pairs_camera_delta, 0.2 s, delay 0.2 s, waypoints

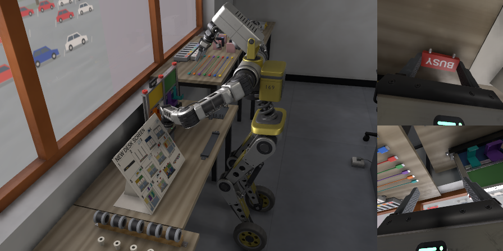R 73 -439 2176, -37 72 58, -39 45 -80, 102. L -108 103 1902, 4 87 50, -36 48 -80, 79. Base. Camera 1055, -4 -87 -50

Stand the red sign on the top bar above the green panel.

R: position x=+0 y=+0 z=-1 rotation rx=+0.2 ry=-0.1 rz=+0.4 | L: position x=+0 y=-20 z=-10 rotation rx=+0.3 ry=-0.2 rz=+0.6 grip=-10 | base forward=+0 left=+0 turn_left=+0.0
